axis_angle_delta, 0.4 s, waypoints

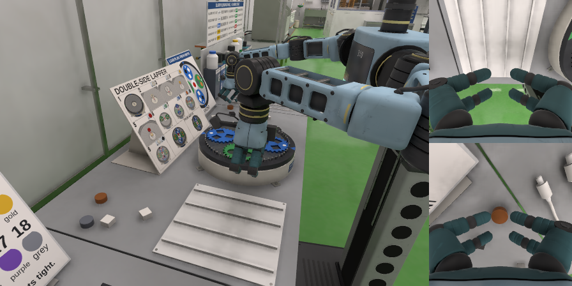R 516 -507 26, 0 -1 -100, -71 -70 1, 25, tips 19 -21 109, 19 21 109, -19 21 109, -19 -21 109. L 384 309 154, 1 0 -100, -13 -99 0, 25, tips 19 21 110, 19 -21 109, -19 -21 109, -19 21 109. Base. Camera 376 834 503, 14 -87 -47, -98 -17 3

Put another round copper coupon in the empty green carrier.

right position: 0.1 0.1 -2.7; thumb: 0.0 0.0 0.0; index: 0.0 0.0 0.0; middle: 0.0 0.0 0.0; ring: 0.0 0.0 0.0
left position: 0.0 0.0 0.0; gripper: 2.4; thumb: 0.0 0.0 0.0; index: 0.0 0.0 0.0; middle: 0.0 0.0 0.0; ring: 0.0 0.0 0.0
base: 0.0 0.0 0.0
